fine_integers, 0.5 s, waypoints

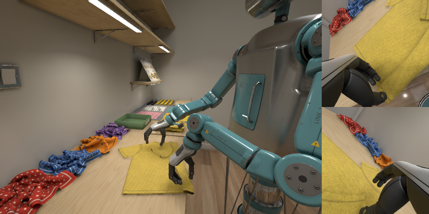R 495 -187 836, 19 2 -98, 98 10 19, 62, tips 15 8 124, 21 85 126, 4 85 125. L 349 95 831, -31 -3 -95, -95 -8 31, 27, tips 15 -26 124, 21 -68 125, 4 -68 125. Base. Camera 408 623 1220, 6 -97 -22, -100 -7 1
49535,-18688,83582,20075,22343,2155,6245,1537,783,12436,2104,8525,12550,408,8532,12525,34930,9485,83144,21291,-19558,-3083,2705,1541,-2568,12398,2074,-6762,12504,430,-6784,12546,0,0,0

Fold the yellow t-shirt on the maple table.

49545,-18692,83562,20076,22342,2154,6250,1516,772,12436,2100,8547,12550,412,8553,12528,34936,9477,83126,21291,-19556,-3086,2711,1543,-2554,12400,2071,-6770,12502,433,-6792,12543,6466,0,0
